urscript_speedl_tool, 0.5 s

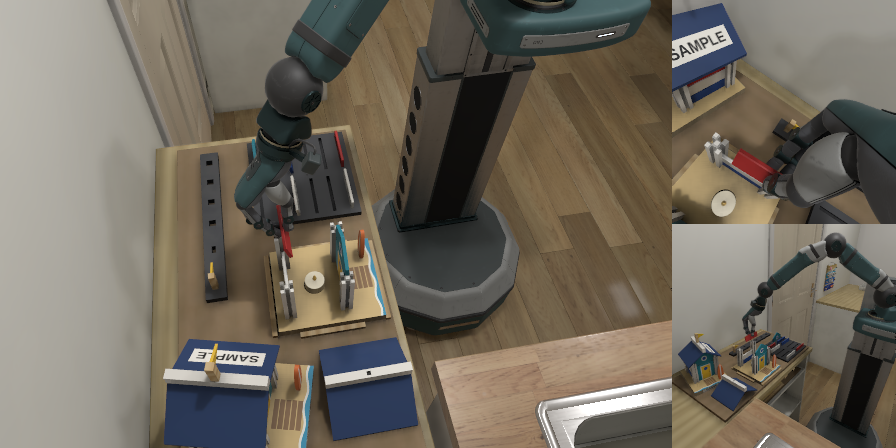R -84 687 454, 35 92 -17, -93 32 -18, 3, tips 15 37 125, 21 55 126, 4 56 126. Base. Camera 1741, 0 83 56, 100 -1 0

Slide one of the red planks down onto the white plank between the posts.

speedl(in_tool([0.040, 0.040, 0.036, 0.05, -0.01, 0.04]), a=5)
rq_move(255)
set_thumb([0.000, 0.000, 0.000])
set_index([0.000, 0.000, 0.000])
set_middle([0.000, 0.000, 0.000])
set_base([0.000, 0.000, 0.000])
